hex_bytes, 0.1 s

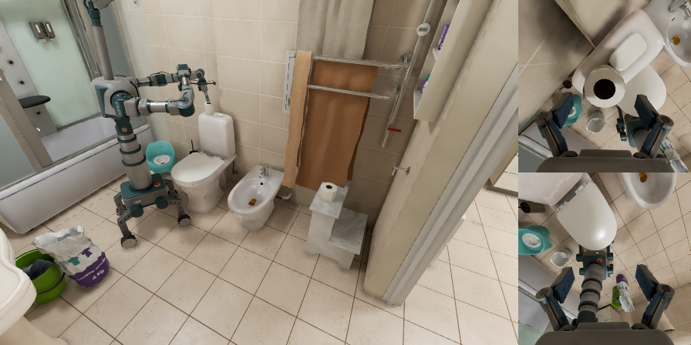R -482 595 1659, 0 100 0, 50 0 -86, 96. L -431 711 2069, 17 98 4, 27 0 -96, 96. Base. Camera 1621, 1 58 82, 100 -1 0

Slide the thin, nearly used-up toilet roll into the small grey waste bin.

8008008008008008000007FA7F08937FB81C81C000800800800
